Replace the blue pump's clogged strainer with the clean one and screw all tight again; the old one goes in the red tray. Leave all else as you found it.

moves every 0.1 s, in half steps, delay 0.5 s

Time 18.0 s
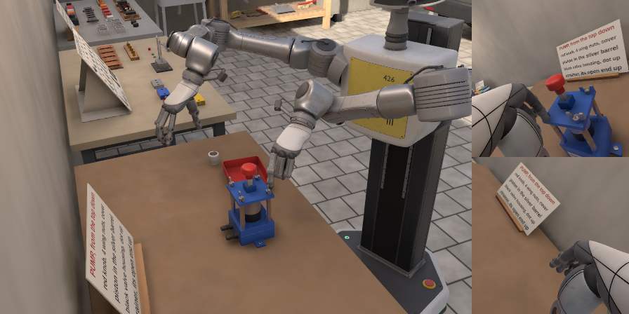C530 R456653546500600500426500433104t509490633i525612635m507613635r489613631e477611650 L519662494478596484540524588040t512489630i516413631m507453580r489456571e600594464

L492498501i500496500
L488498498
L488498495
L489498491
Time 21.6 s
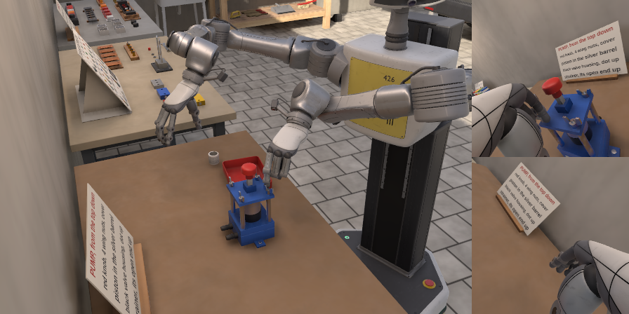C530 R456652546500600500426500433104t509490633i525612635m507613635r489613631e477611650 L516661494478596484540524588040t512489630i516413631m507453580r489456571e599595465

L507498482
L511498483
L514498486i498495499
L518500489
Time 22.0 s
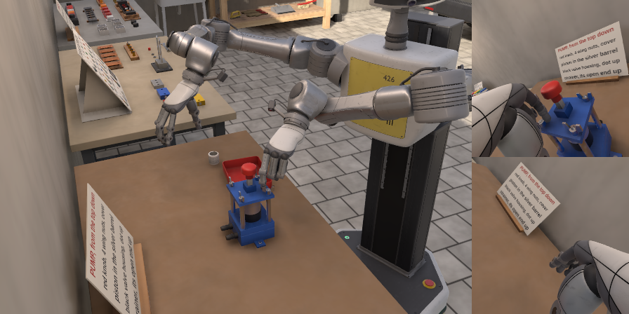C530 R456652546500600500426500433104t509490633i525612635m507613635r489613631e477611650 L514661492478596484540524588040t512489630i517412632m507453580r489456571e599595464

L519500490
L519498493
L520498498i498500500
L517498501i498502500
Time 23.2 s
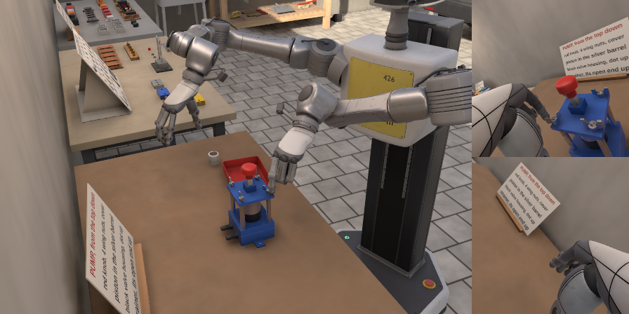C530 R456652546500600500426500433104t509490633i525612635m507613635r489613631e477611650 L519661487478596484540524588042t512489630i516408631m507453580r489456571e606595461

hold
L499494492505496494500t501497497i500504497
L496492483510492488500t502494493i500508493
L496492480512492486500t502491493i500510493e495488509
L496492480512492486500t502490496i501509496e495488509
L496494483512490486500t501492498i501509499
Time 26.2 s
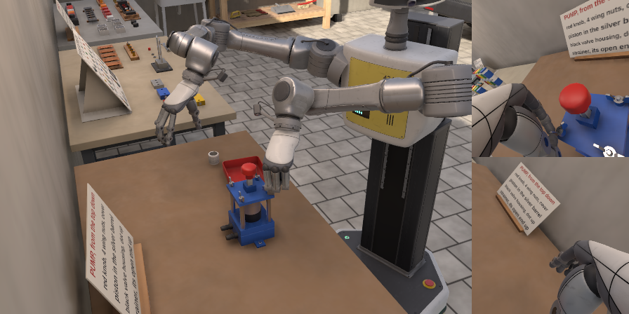C530 R456652546500600500426500433104t509490633i525612635m507613635r489613631e477611650 L517660480500600500531500595000t518459622i520442624m507453580r489456572e603592463

L504494508498464499500t502483492m500500497r500500497
L503494505498464499500t502483492m500500497r500500497
L503488503500478500500t502483492m500500497r500499497
L503478503t502482492m500500497r500499497e494486510
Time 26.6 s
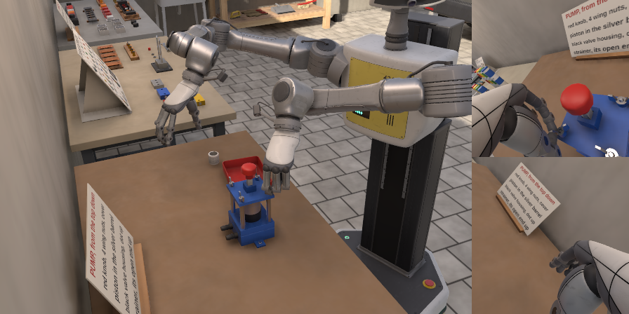C530 R456652546500600500426500433104t509490633i525612635m507613635r489613631e477611650 L517660480500600500528500596000t519456621i522443623m507453577r489456569e603592463

L504468501t502482492m500500497r500499497
L504466501t502482492m500499497
L503478500t502482492r500499498
Lt502482492
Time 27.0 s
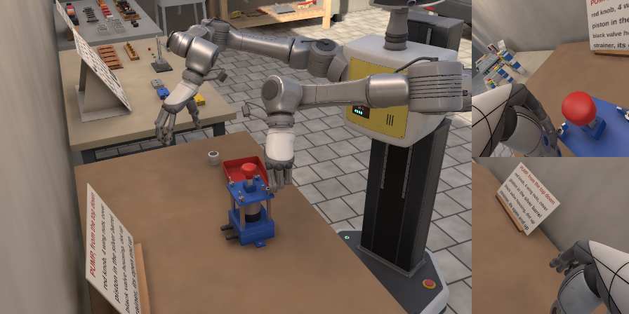C530 R456653546500600500426500433104t509490633i525612635m507613635r489613631e477611650 L517659481500600500504500600000t519457621i520443623m507453573r489456565e597591467

Lt502482492m500499499r500499499
Lt502482492
Lt502482492
Ri499500500m500493500r500498500 Lt502482492
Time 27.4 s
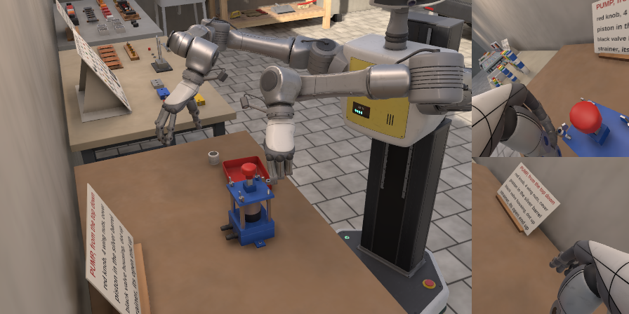C530 R456652546500600500426500433104t509490633i525612635m507613635r489613631e477611650 L517653482500600500503500600000t518457621i520444623m507452569r489455561e598588469

Ri496500500m499472494r499479500 Lt502482492
Ri493500500m499446474r499445485 Lt502482492
Ri493500499m500446451r500438458 Lt502482492
Rm501468458r501458444 Lt502482492
Ri498502499m501491478r502486459 Lt502482492
Rm501498492 Lt502482492
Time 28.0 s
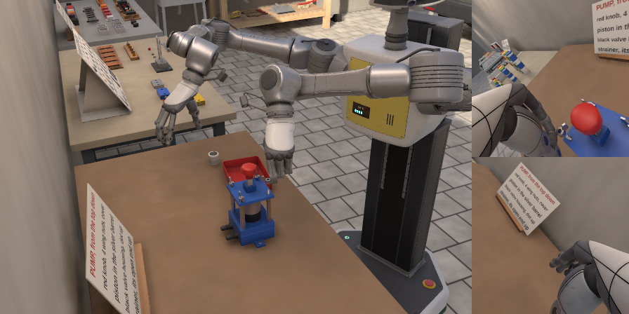C530 R456652546500600500426500433104t509490633i525612635m507611635r489613631e477611650 L517653482500600500503500600000t518457621i520444623m507451568r489454560e598587469

Rm500499494r501500494 Lt502482492
R505498497t501504501i499500500r500500498 L504498498t502482492
R517498483497496500500t501507501i500496500m500500498 L512498495500508500500t502482492
R533500465494490500500t501509500i500493500 L520498488500518500500t502482492
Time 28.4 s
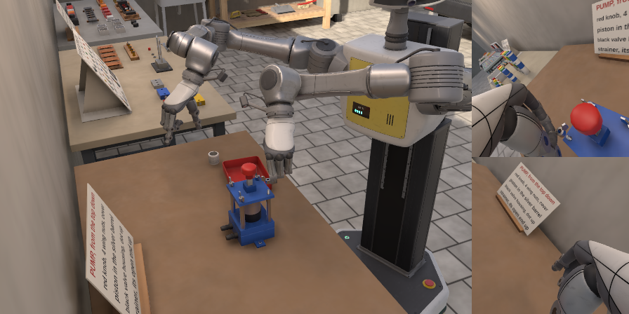C530 R456652546500600500426500433072t509490633i517608635m506549590r488545590e477611650 L517653482500600500503500600000t518457621i520444623m507451568r489454560e598587469

R547500445490486502500t501510500i500491500 L527500484499528502500t502482492
R557500433487482502500t502510500i500491500 L531502482500534500500t502482492
R562500427486480501500t502510497i500490497 L531506482500536500500t502482492
R562500427486480501500t500507500i500494501 L529514485502534501500t502482492
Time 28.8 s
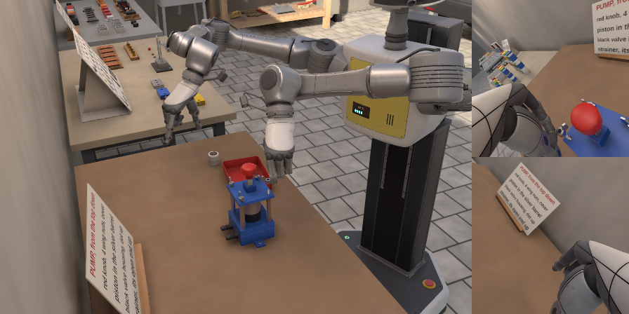C530 R456653546500600500426500433071t509491633i516609635m507547581r490543571e477611650 L517653482500600500503500600000t518457621i520444623m507451568r489454560e598587469

R561500425486480501500t502525498i502476498m500500497r500501497 L530536483502526501500t502482492
R562500424486480501500t500501498i500498497m500501500r500501500 L531560482500516500500t502482492e533534473
R562502424486478501500t500511497i501490498m500500499r500500499 L526582485500508500500t502482492e517542477
R559502427486480501500t501521493i502481495m500500497r500500498 L519596490t502482492e497556482
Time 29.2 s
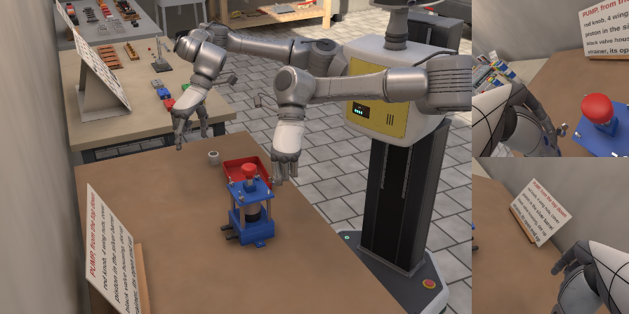C530 R464653535499600493433495426053t511503634i516598636m507547580r489543571e476613644 L522653478500600499522501598000t518457621i520444623m507451568r489454560e607588463

R554502433486482501500t499496500i500503500m500500501r500500501 L514602493t502482492e491564482
R549500442487484502500t498502499i500498498m500500499r500500499 L511598496t501482492e488564487
R538500459490488502500t498485500i499508495m500500503r500500502 L507580498t501482492e491554489
R525498474494492500500t500499492i499501491 L506564500t501482492e490546494
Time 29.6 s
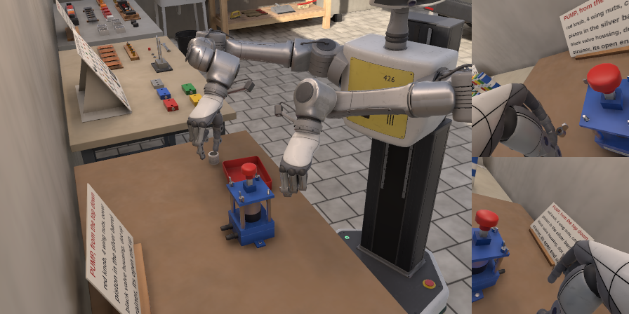C530 R477653518500599484444487418025t514522632i517579634m507547579r489544570e474617633 L528661475500600499541500591000t518457621i520444623m507451568r489454560e616593457

R512498489t500496493i499507494 L503544503t501482492
Rt499495497i499509500 L502530501t501482492
Rt498491504i499510506 L502514501t501482492
Rt498492506i500508507 Lt501482492
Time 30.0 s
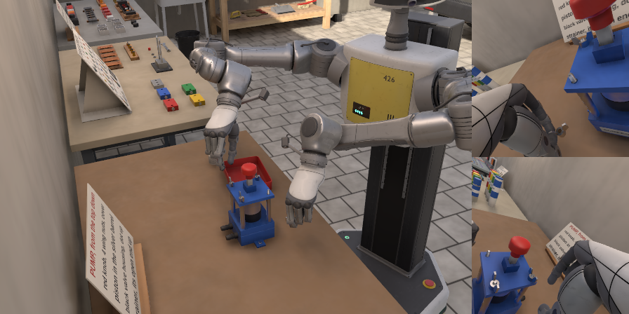C530 R489654503502597475456478413023t514524631i517578632m507547579r489544570e474620621 L530683473500600500542500591000t518457621i520444623m507451568r489454560e616605453

L502498501t501482492
Lt501482492
Lt501482492
Lt501482492
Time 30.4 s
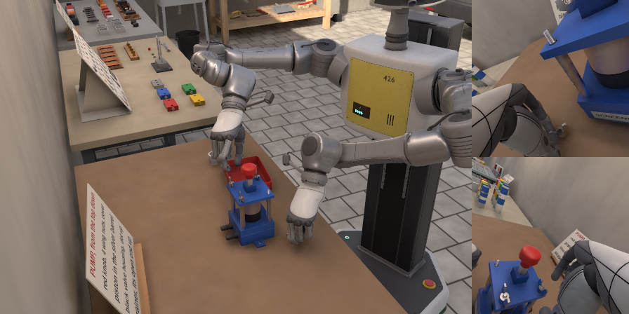C530 R492654499503596473460476412029t514519624i516582625m507547580r489544571e474621618 L531694473500600500541500591000t518457621i520444623m507451568r489454560e614612452

Rt500499500 Lt501482491
L499498502t501482491
Lt501482492
R500500503 Lt501482492
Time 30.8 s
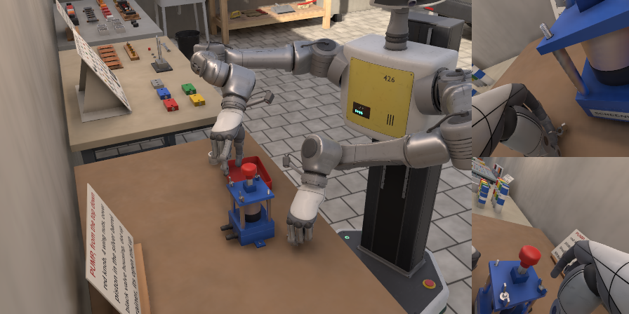C530 R492654499503596473460476412041t513512630i516591632m507547580r489544571e474621618 L531694473500600500541500591000t518457621i520444623m507451568r489454560e614613452

Lt501482492
R503498503 Lt501482492
R504504501 Lt501491496i502509495
R506520500499500502500 Lt500500499i500501500
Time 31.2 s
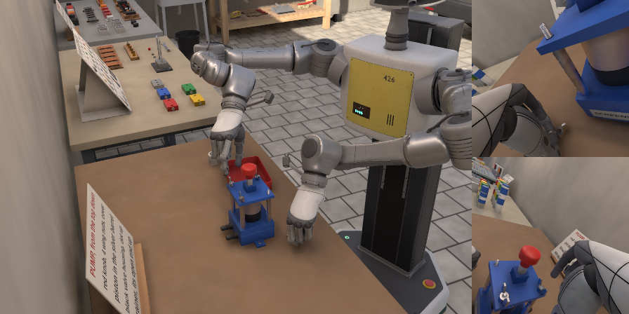C530 R492654499503596473460476412041t512511630i516590632m507547580r489544571e474621618 L531694473500600500541500591000t519457621i520444623m507451568r489454560e614613452

R507532498 Lt500501500i499500500
R506534500 Li499499500
R506524500 Lt500501500
R510510498 Li500499499
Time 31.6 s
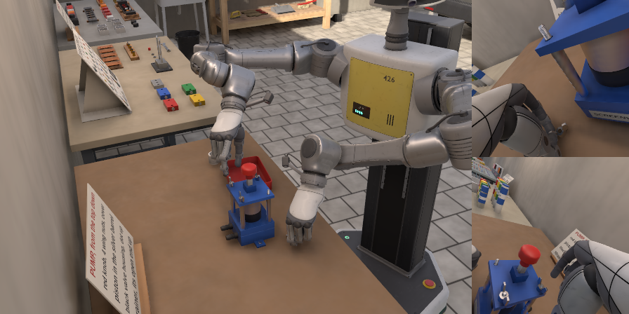C530 R492654500503596473459476412042t512511630i516590632m507547580r489544571e474622619 L530694473500600500541500591000t518457621i520444623m507451568r489454560e614613453

R514500496 L504488501t499504500i499495499m500500501r500500501
R517498496 L506468500t498509500i498488499m500501506r500502505
R517498499 L511448493t498512500i498487500r500501506
R519498503 L522436487t498512501i498488501m500500506r500501506e530458499
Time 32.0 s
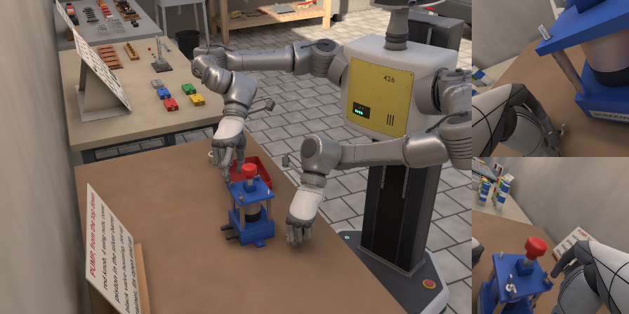C530 R492660499502596472460476412042t512511630i516590632m507547580r489544571e474625618 L530694473500600500541500591000t518459622i520442624m507451568r489454560e614613453

R520498507500498500500i501497500 L532432477500506500500t498511501i499490501m500500506r500501506e548454496
R519496508i501495500 L537436466500512500500t498511502i499490500m500501506
R514496512i502494500 L538444456500520500500t498511505i499490504r500501503
R510498513i502493500 L534454450500530500500t497511508i499489507
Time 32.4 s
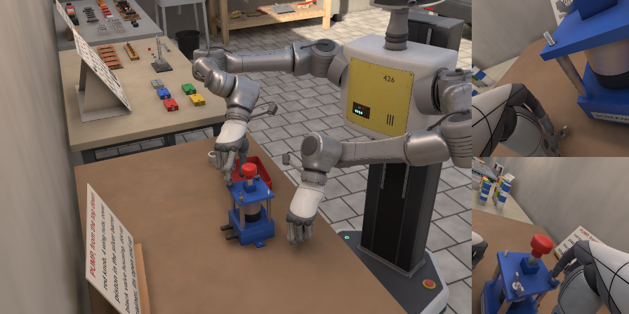C530 R494662498502596472459476412043t512511630i516593632m507547580r489544571e474625617 L531691473500600500541500591004t517464622i519436623m507452570r489455562e615611452

R506498515i501492499 L531458448500536500500i500492507
R501498517 L532458446500536500500t499503503
R499498517 L534456445500536500500
R496498517i500495500 L534456445500536500500t500500499
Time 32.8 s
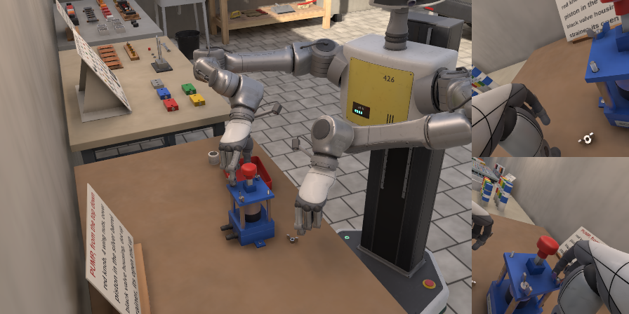C530 R497662499503596472460475412044t512511630i515595631m507547580r489544571e474625617 L536678467500600499545501589026t515478623i517421623m507452578r489456570e626602451

R493498515i499497500 L532456443500536500500e566482512
R488498511 L531458445500534500500
R485498508i499500500 L531458448500534500500
R484498507 L529462451500532500500
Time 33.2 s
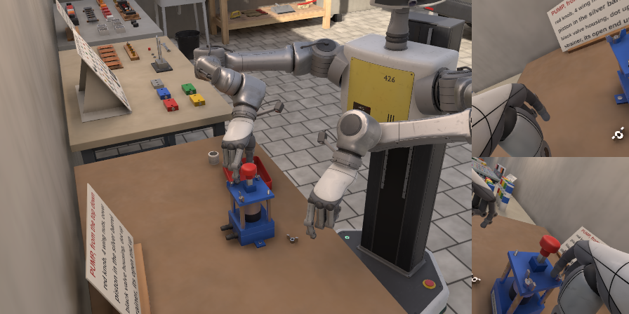C530 R498662501503596472460476412041t512511630i517590631m507547580r489544571e474625619 L543669456500600500566500576042t512489631i516410631m507453580r489457571e645599450

R483498504i499501501 L522468461500526500500
R483500501i498502501 L515478476500518500500
R486500498i498503500 L509486487500510500500
R487500494i498504500
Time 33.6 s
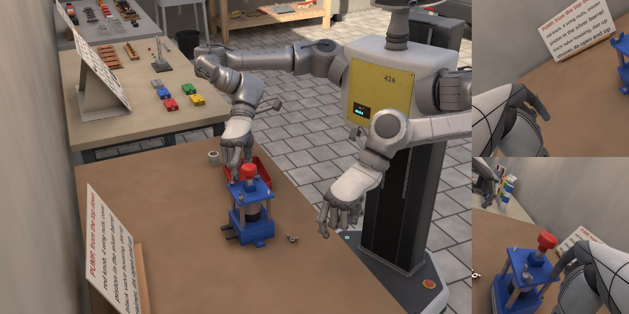C530 R497661504503596472460476412040t512511630i517587631m507547580r489544571e473625622 L550660444500600500583500556041t513489630i517410631m507453580r489457571e661595452

R489500491i499505500
R493498489i499506500
R498498487
R500498487i500506500
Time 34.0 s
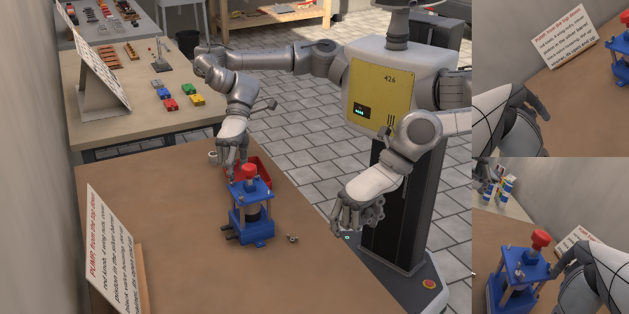C530 R494661504503596472460475411040t512511630i517587632m507547580r489544571e473625623 L555653435500600500592500538042t513489630i517410631m507453580r489457571e668594454

R506498487
R510498488i501505500
R512498489
R515496492
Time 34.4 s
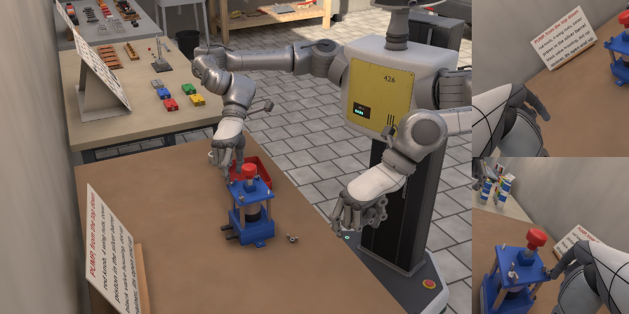C530 R492661503503596472460476412040t512511630i516588632m507547580r489544571e473625622 L556653434500600500593500537042t513489630i517410631m507453580r489457571e668594454

R517496496
R518498497i502501500
R518498500i502499500
R519498506i502498500
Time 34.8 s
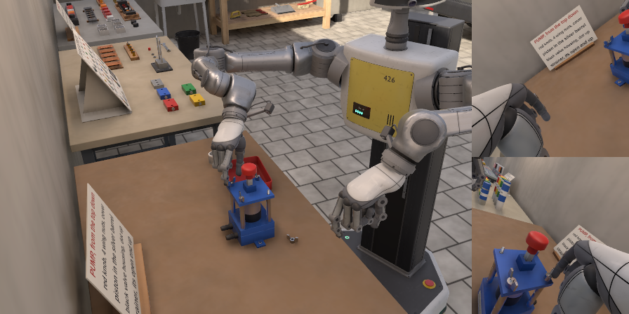C530 R492661500502596472460476412042t512511630i515591632m507547580r489544571e474625619 L555653434500600500593500537042t513489630i517410631m507453580r489457571e668594454

R516498509i502496500
R515496510i502495500
R512496513i501494500
R510498516i501493500
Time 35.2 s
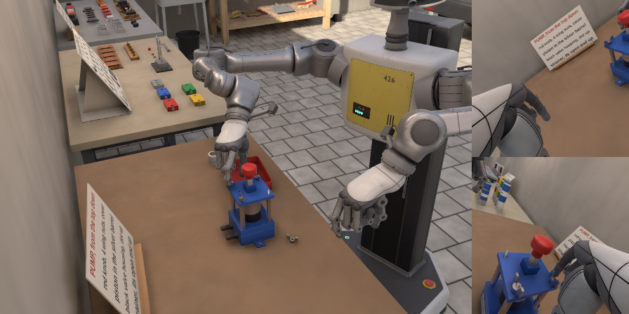C530 R494661498502596472460476412044t512511630i515595631m507547580r489544571e474625617 L556653434500600500593500537042t513489630i517410631m507453580r489457571e668594454

R506498518i500493500
R501498517i500493500
R497498516
R493498518i499495500
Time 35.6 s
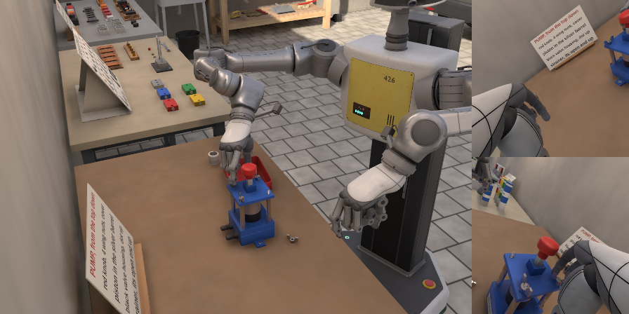C530 R497661499502596472460476412044t512511630i517595631m507547580r489544571e474625617 L556653434500600500593500537042t513489630i517410631m507453580r489457571e668594454

R490498515
R487498512i499497499
R489500509i499498499
hold
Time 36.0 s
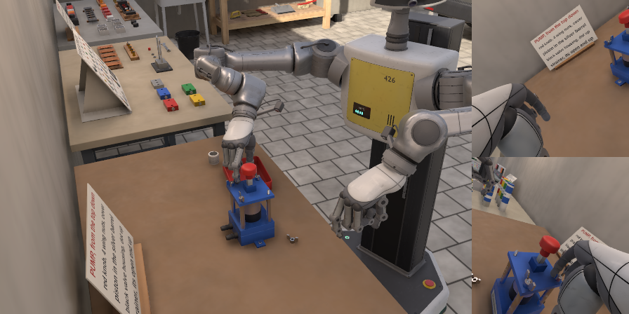C530 R498661502502596472460476412042t512511630i517592632m507547580r489544571e474625619 L556653434500600500593500537042t513489630i517410631m507453580r489457571e668594454

R497498503i498501500
Ri498502500
Ri498503500
hold
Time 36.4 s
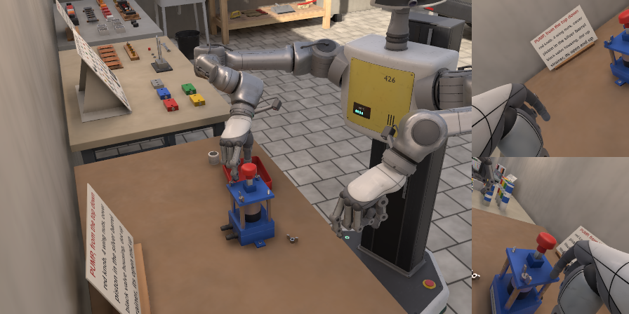C530 R497661504503596472460476411040t512511630i517588631m507547580r489544571e473625622 L556653434500600500593500537042t513489630i517410631m507453580r489457571e668594454

R495498503i499504501
R490498502
R487498502i499504500
R486498501i499504500
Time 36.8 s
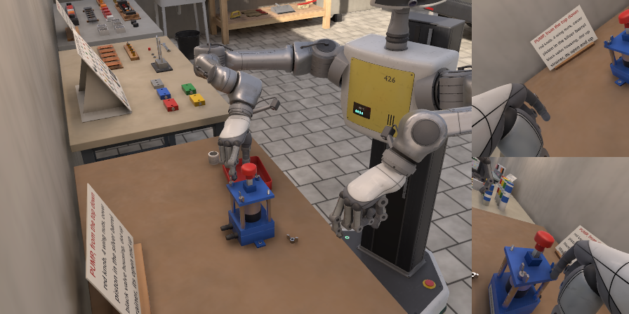C530 R496661504503596472460476412040t512511630i516587631m507547580r489544571e473625623 L556653434500600500593500537042t513489630i517410631m507453580r489457571e668594454

R485500496
R488500492i499504500
R492500491i499504500
R495500488
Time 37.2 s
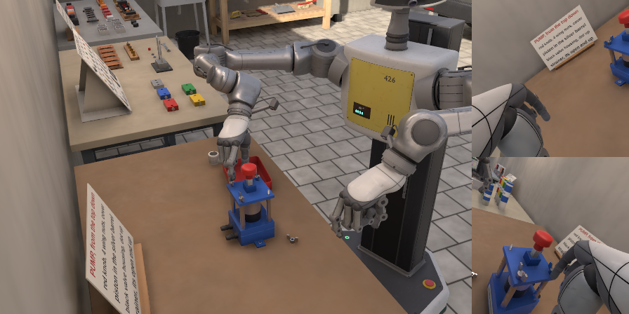C530 R495661504502596472460476412041t512511630i516589632m507547580r489544571e473625623 L556653434500600500593500537042t513489630i517410631m507453580r489457571e668594454

R498498487i500505500
R503498487
R508498488
R510498488
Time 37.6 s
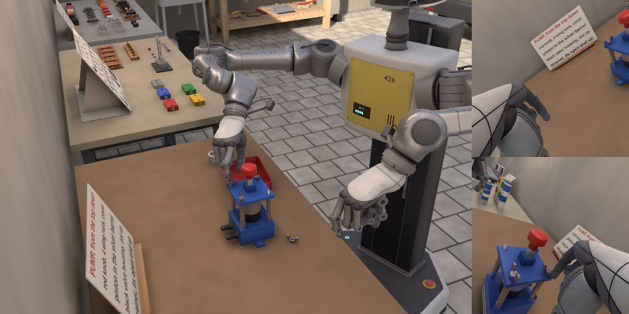C530 R492661504502596472460476412041t512511630i516589632m507547580r489544571e473625623 L556653434500600500593500537042t513489630i517410631m507453580r489457571e668594454

R512498489
R515498492i501503500
R518498497i502502499
R520498498i502500500
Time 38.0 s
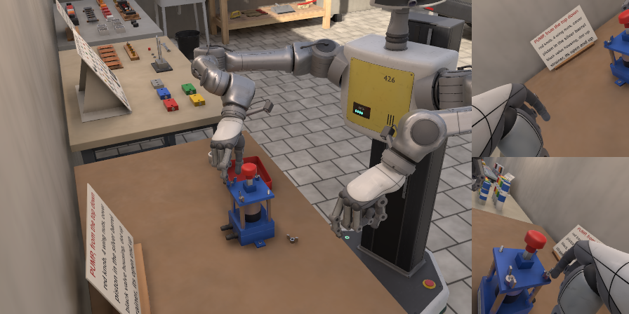C530 R492661501503596472460476412042t512511630i515591632m507547580r489544571e474625620 L555653434500600500593500537042t513489630i517410631m507453580r489457571e668594454

R519496503
R519496506i502497500
R516498509i502495500
R514498512
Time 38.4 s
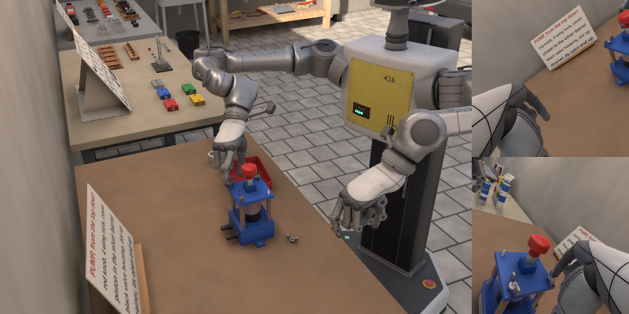C530 R493661499502596472460476412043t512511630i515593632m507547580r489544571e474625618 L555653434500600500593500537042t513489630i517410631m507453580r489457571e668594454

R511498515i501494500
R507498516i501493500
R503498518i500493500
R499498517i500493500
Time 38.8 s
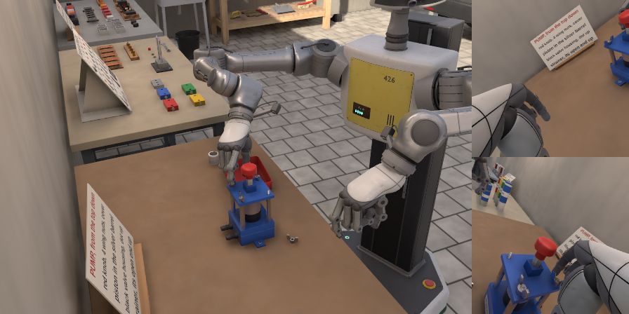C530 R496661498502596472460476412044t512511630i516596631m507547580r489544571e474625616 L556653434500600500593500537042t513489630i517410631m507453580r489457571e668594454

R496498517i499494500
R493498515
R488498514
R487500512i499498500
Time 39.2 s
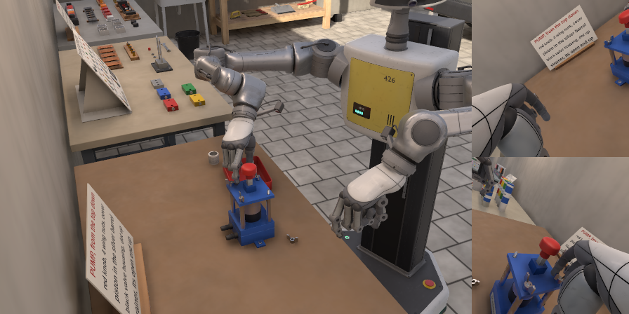C530 R498661500502596472460476412043t512511630i517593631m507547580r489544571e474625618 L556653434500600500593500537042t513489630i517410631m507453580r489457571e668594454

R485500508i499499500
R483498504i498500500
R483498501i498501500
R486498498i498503500
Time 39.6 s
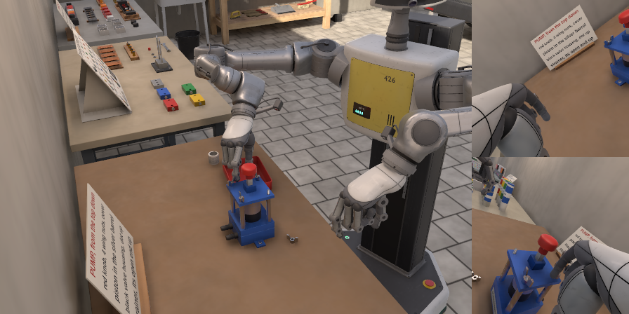C530 R498661503503596472460476412041t512511630i517588631m507547580r489544571e474624621 L556653434500600500593500537042t513489630i517410631m507453580r489457571e668594454

R487498494i499504500
R488498492i499505500
R491498489i499506500
R495496488
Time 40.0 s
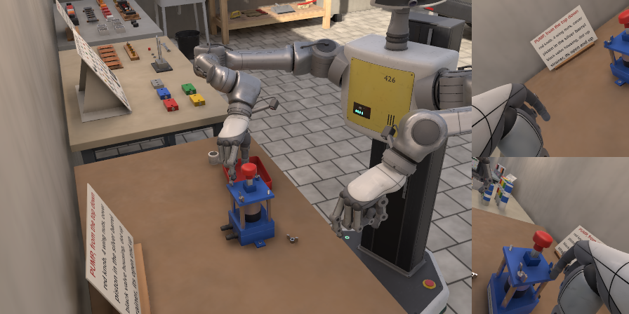C530 R495661504502596472460476411040t512511630i517586632m507547580r489544571e473625623 L556653434500600500593500537042t513489630i517410631m507453580r489457571e668594454

R499496486i499506500
R503496487i500506500
R506498487
R510498488i501505500
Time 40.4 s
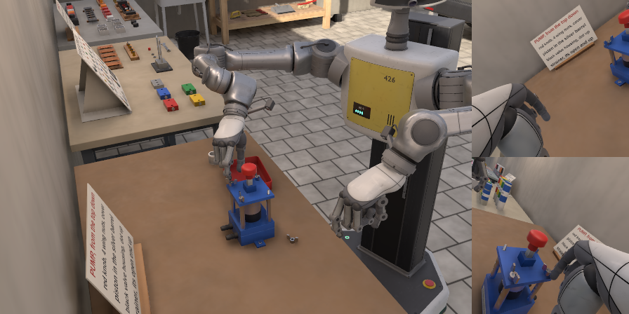C530 R492661503503596472460476412040t512511630i516587631m507547580r489544571e473625623 L556653434500600500593500537042t513489630i517410631m507453580r489457571e668594454

R513498490
R516498493
R520498496i501501500
R520498498
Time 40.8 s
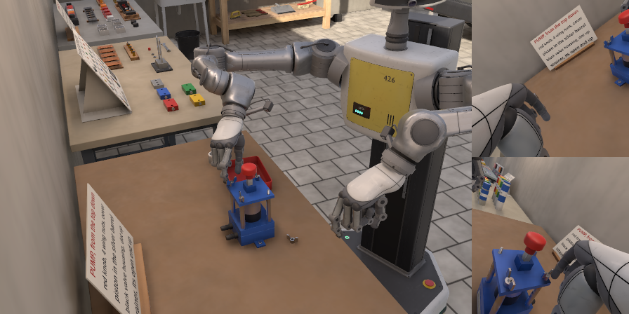C530 R491660501503596472460476412041t512511630i515590631m507547580r489544571e474625620 L555653434500600500593500537042t513489630i517410631m507453580r489457571e668594454

R517496501i502498500
R515496504i502497500
R507498501i500497500
R500500494
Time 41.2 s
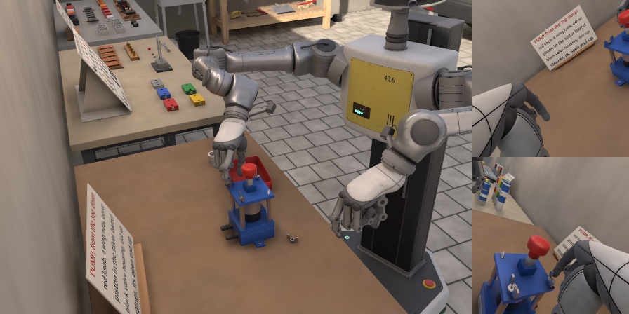C530 R493660498502596472460476412043t512511630i515594631m507547580r489544571e474625617 L556653434500600500593500537042t513489630i517410631m507453580r489457571e668594454

R495498493
R497498497
hold
hold
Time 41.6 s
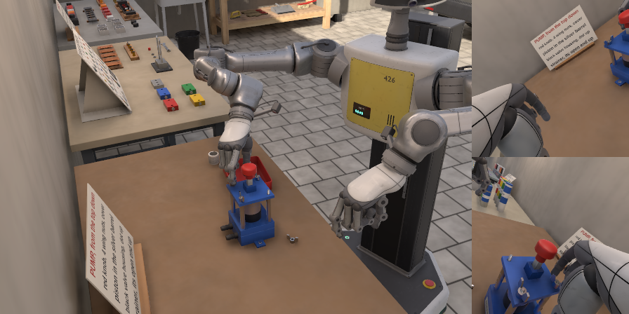C530 R497660498502596472460476412043t512511630i517593631m507547580r489544571e474625616 L556653434500600500593500537042t513489630i517410631m507453580r489457571e668594454

hold
hold
R488496495507496501500t501503497i500496497
R475492489514492502500t502507493i500492493
